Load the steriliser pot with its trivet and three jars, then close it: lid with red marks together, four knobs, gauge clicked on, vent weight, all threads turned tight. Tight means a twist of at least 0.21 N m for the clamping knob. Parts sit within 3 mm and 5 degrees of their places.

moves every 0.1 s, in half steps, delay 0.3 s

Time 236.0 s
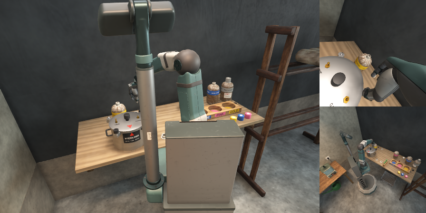C528 R455624505500600500440500580026t515519624i515575625m506543574e526547416

R445530401499474502500
R448548406498476501500
R450562411498478499500
R457570423498480501500
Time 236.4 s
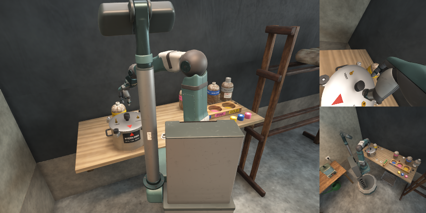C528 R444621485501600501427500568026t515519624i515575625m506543574e530546409

R466574443499486502500
R478566460499490502500
R489550480
R496530491
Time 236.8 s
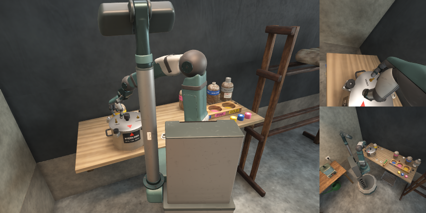C528 R435633468501600500416500555026t515519624i515575625m506543574e529546409

hold
R500504500
R500500500
R500500500
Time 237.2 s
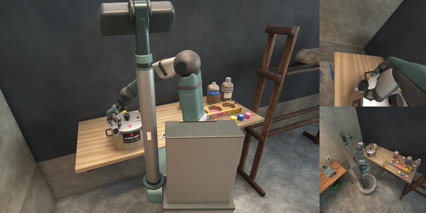C528 R432644463500600500414500551026t515519624i515575625m506543574e524546412

hold
hold
R500506500
R501512498
R501520498t500504500i500496500m500500499
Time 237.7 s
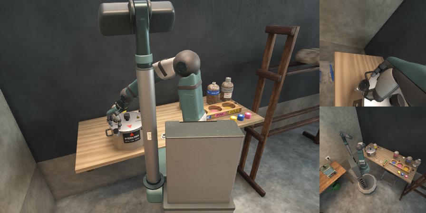C528 R432644462500600500414500551026t515519624i515575625m506543574e524547412

R500524500t500502500i500497500m500501500
R500522500t500504500i500496500m500500499
R500514500t500499500i500501500m500500501
R502508501t500504500i501496500m500500499
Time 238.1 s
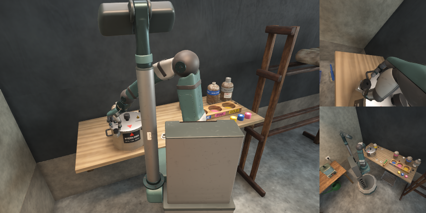C528 R432647462500600500414500551025t515519624i515575625m506543574e523547413

Rt500499500i500501500m500500501
R500500500
hold
Rt500503500i500496500
